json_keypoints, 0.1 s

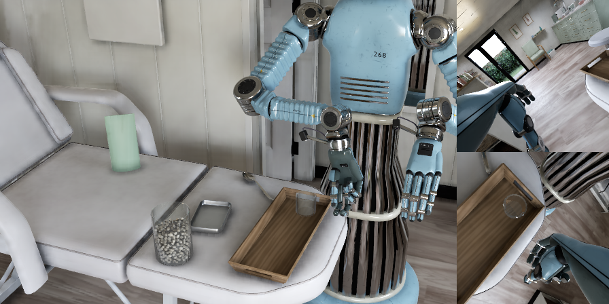R 480 15 108, 88 7 -46, -47 23 -86, 28, tips 16 67 128, 26 112 127, 7 111 127, -9 63 72, -20 61 63. L 514 211 184, 0 0 -100, -100 0 0, 108, tips 16 -23 126, 25 -155 127, 6 -155 127, -11 -156 122, -28 -156 103. Camera 1861 310 1002, -81 -36 -46, -39 92 -4
{"right": {"points": [374.2, 7.3, 163.6, 491.4, 10.0, 128.4, 469.2, 20.9, 87.7], "thumb": [16.3, 67.3, 127.6], "index": [25.6, 111.6, 127.3], "middle": [6.8, 111.3, 127.0], "ring": [-9.3, 63.2, 72.0], "little": [-20.3, 60.9, 63.0]}, "left": {"points": [513.9, 210.9, 304.0, 449.9, 210.9, 184.0, 577.9, 210.9, 184.0], "thumb": [16.1, -22.9, 126.4], "index": [24.9, -155.2, 127.3], "middle": [6.5, -155.1, 127.3], "ring": [-11.4, -155.8, 122.5], "little": [-28.0, -155.7, 103.1]}}

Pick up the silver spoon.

{"right": {"points": [358.9, -13.1, 200.4, 473.3, -15.7, 156.5, 447.6, -3.4, 116.4], "thumb": [16.3, 67.3, 126.6], "index": [25.6, 112.4, 127.4], "middle": [6.7, 112.0, 127.1], "ring": [-9.4, 63.2, 72.2], "little": [-20.5, 61.0, 62.1]}, "left": {"points": [513.8, 211.0, 304.0, 449.9, 211.0, 184.0, 577.9, 211.1, 184.0]}}
